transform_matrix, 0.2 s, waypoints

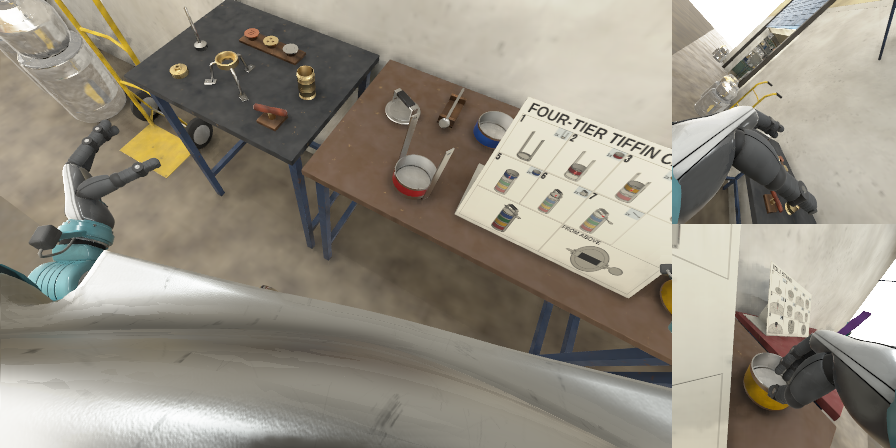R 387 -674 71, 35 -26 -90, 20 -92 34, 18, tips 15 30 124, 21 63 125, 4 63 125. L 323 412 316, 91 -41 8, -41 -91 -2, 96, tips 15 12 123, 21 -106 124, 4 -106 125. Base. Camera 88 15 690, 43 10 -90, 23 -97 0
right matrix: 0.914 0.197 0.354 0.387 0.297 -0.920 -0.257 -0.674 0.275 0.340 -0.899 0.071; gripper: 0.018; thumb: 0.015 0.030 0.124; index: 0.021 0.063 0.125; middle: 0.004 0.063 0.125
left matrix: -0.082 -0.407 0.910 0.323 0.017 -0.913 -0.407 0.412 0.996 -0.018 0.082 0.316; gripper: 0.096; thumb: 0.015 0.012 0.123; index: 0.021 -0.106 0.124; middle: 0.004 -0.106 0.125
base: 0.000 0.000 0.000

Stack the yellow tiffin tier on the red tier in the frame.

right matrix: 0.914 0.197 0.355 0.387 0.298 -0.920 -0.256 -0.674 0.276 0.340 -0.899 0.050
left matrix: -0.093 -0.407 0.909 0.323 0.023 -0.913 -0.406 0.412 0.995 -0.017 0.094 0.317
